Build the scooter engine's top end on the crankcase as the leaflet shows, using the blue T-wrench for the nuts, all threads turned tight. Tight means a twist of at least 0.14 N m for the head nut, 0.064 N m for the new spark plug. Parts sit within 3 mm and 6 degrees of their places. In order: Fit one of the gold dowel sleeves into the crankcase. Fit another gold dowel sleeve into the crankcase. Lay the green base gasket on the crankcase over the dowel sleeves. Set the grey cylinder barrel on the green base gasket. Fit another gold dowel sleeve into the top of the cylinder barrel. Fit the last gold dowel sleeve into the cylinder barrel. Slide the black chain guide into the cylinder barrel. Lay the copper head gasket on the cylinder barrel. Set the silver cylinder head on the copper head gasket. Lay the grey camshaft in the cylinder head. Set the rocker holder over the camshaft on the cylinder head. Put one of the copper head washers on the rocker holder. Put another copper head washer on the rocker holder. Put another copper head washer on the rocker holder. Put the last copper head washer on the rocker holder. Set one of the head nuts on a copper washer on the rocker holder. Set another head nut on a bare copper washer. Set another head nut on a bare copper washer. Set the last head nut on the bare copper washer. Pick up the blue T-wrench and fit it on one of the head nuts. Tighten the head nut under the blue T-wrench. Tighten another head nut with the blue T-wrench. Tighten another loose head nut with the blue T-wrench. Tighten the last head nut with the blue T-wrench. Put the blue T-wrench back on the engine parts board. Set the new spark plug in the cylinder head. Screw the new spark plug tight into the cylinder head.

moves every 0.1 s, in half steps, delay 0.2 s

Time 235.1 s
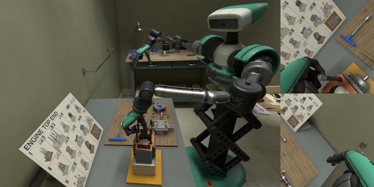C526 R502582534501600499405500470096t515487623i523604625m506606625r490540566l478539559e578560603 L493614390526596493593473476014t516473606i518433608m507456574r490460566l478461559e587566378

L508510490t501499501i500501500
L510516490t501496501i500505500r500501500
L510512490502496502500r500500501
Lt500496500i500505500
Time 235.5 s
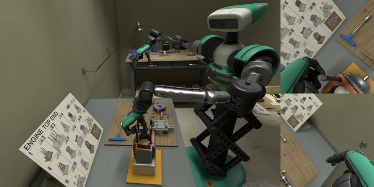C526 R502582534501600499405500470096t515487623i523604625m506606625r490540566l478539559e578560603 L493615390526596493593473475012t517472607i518434608m506456574r490460565l478461559e587567377

Li500505500
Li501506500r500501501
Lt500498500i501506500
Lt500497500i500506500
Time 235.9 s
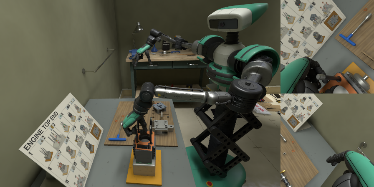C526 R502582534501600499405500470096t515487623i523604625m506606625r490540566l478539559e578560603 L493615390526596493593473476005t517468607i518440609m506456574r490458565l478461559e587567377

Lt500497500i500506499
Lt500497500
Lt500497499
Lt500496500i500501500
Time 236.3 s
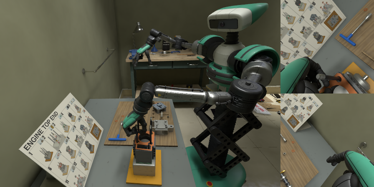C526 R502582534501600499405500470096t515487623i523604625m506606625r490540566l478539559e578560603 L493615390526596493593473476000t517464607i519448608m506456574r490458565l478461559e587567377

Lt500496500
L508510490t500496500
L506512491t500500499
L506516491t501494496i501507496m500501499r500502500l501500499
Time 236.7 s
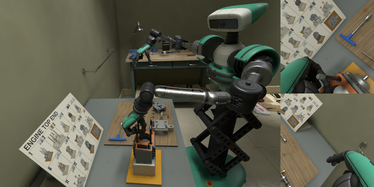C526 R502582534501600499405500470096t515487623i523604625m506606625r490540566l478539559e578560603 L493615390526596493593473476000t517461607i519448608m506456574r490458565l478461559e587567377

L508516490t502486491i503513491m500500497r500501498l501500498
L509514492t503480486i504518485m500500497r500500497l501500497
L509514492t504481487m500500497
L509512492t504491496i502506495m500500497r500499498l501500498
